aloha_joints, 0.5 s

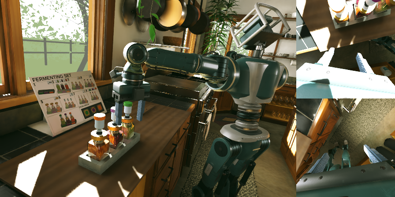R joints 103 55 -86 122 -76 98 -111, 364 -202 254, 0 0 -100, 0 -100 0, 110. L joints 76 134 -82 51 -81 94 -70, -124 763 236, 1 0 -100, 21 -98 0, 70. Torso joints 503. Base. Camera -645 973 476, 85 -44 -28, -43 -90 11
[1.326, 2.344, -1.437, 0.892, -1.406, 1.646, -1.220, 0.64, 1.798, 0.959, -1.498, 2.136, -1.319, 1.717, -1.940, 1.00, 0.503, 0.000, 0.000, 0.000]

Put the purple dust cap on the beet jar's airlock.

[1.322, 2.340, -1.440, 0.885, -1.409, 1.646, -1.224, 0.64, 1.798, 0.959, -1.498, 2.136, -1.319, 1.717, -1.939, 1.00, 0.503, 0.000, 0.000, 0.000]
